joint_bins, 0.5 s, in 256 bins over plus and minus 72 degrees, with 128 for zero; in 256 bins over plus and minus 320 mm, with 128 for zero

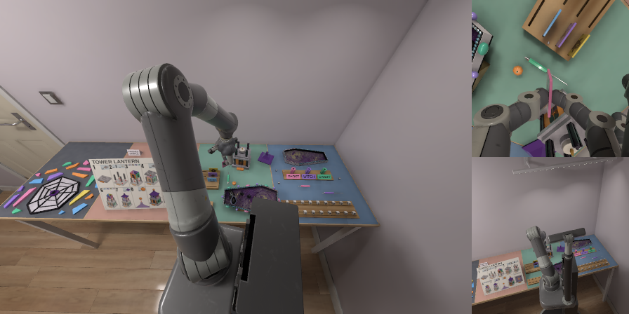R joints 54 27 -34 116 16 47 -73, 136 -490 171, 7 -6 -100, 69 -72 9, 0, tips 0 -13 175, 30 102 173, 0 9 177, -30 103 173. Torso joints 813. Base. Head -78 48. Camera -44 80 859, 14 -65 -74, -98 -21 0

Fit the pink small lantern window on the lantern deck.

162 142 143 85 107 164 58 1 128 128 128 128 128 128 128 128 128 128 128 128 128 128 128 128 128 128
